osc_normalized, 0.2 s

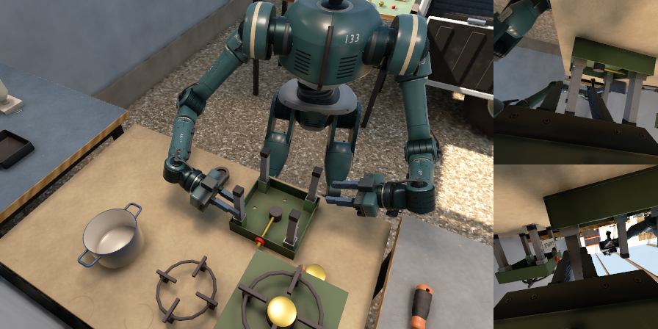R 533 -162 95, 25 94 -24, -97 25 -1, 19. L 436 86 117, -22 -86 -46, 97 -25 0, 48. Base. Camera 990 -11 803, -65 -17 -74, -24 97 -2

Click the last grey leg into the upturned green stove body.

[-0.002, 0.003, 0.099, 0.000, 0.000, 0.000, 0.99, 0.000, 0.000, 0.000, 0.000, 0.000, 0.000, 0.12, 0.000, 0.000, 0.000]
